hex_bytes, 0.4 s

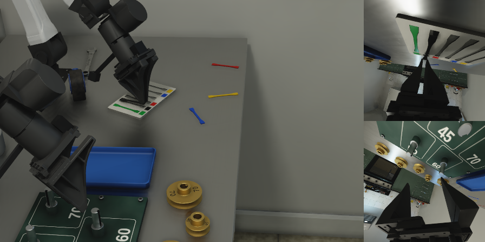R -206 637 757, 63 77 -4, -46 41 79, 75. L -126 731 1243, 51 74 -43, 59 6 81, 9. Camera 762, -2 54 84, 100 4 0

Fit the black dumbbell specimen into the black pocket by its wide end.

8008008008008008000008408078278008447E7EDD
